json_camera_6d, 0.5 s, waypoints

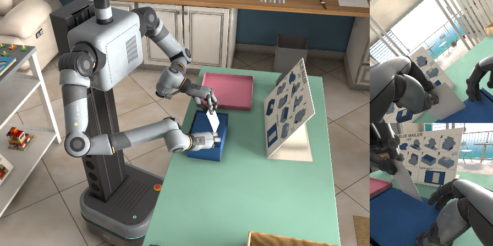R 87 70 1648, 11 14 98, 99 -11 -10, 61, tips 19 7 124, 27 85 124, 6 86 125, -13 40 66. L 107 -51 1643, 44 78 45, -85 19 50, 0, tips 17 -40 123, 24 -50 125, 6 -52 124, -14 -43 56. Base. Camera 1985, -2 -77 -64
{"right": {"position": [0.087, 0.070, 1.648], "rotation": [-0.099, -0.984, 0.150, 0.989, -0.114, -0.095], "gripper": 0.061, "thumb": [0.019, 0.007, 0.124], "index": [0.027, 0.085, 0.124], "middle": [0.006, 0.086, 0.125], "ring": [-0.013, 0.040, 0.066]}, "left": {"position": [0.107, -0.051, 1.643], "rotation": [-0.301, 0.602, -0.740, -0.846, 0.190, 0.498], "gripper": 0.000, "thumb": [0.017, -0.040, 0.123], "index": [0.024, -0.050, 0.125], "middle": [0.006, -0.052, 0.124], "ring": [-0.014, -0.043, 0.056]}, "base": [0.000, 0.000, 0.000]}

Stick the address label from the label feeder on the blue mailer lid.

{"right": {"position": [0.086, 0.078, 1.656], "rotation": [-0.091, -0.984, 0.153, 0.990, -0.107, -0.095], "gripper": 0.062, "thumb": [0.011, 0.008, 0.123], "index": [0.027, 0.085, 0.124], "middle": [0.006, 0.086, 0.125], "ring": [-0.013, 0.040, 0.066]}, "left": {"position": [0.091, -0.025, 1.669], "rotation": [-0.301, 0.604, -0.738, -0.790, 0.275, 0.548], "gripper": 0.000, "thumb": [0.023, -0.069, 0.108], "index": [0.022, -0.031, 0.116], "middle": [0.006, -0.042, 0.118], "ring": [-0.013, -0.043, 0.056]}, "base": [0.000, 0.000, 0.000]}
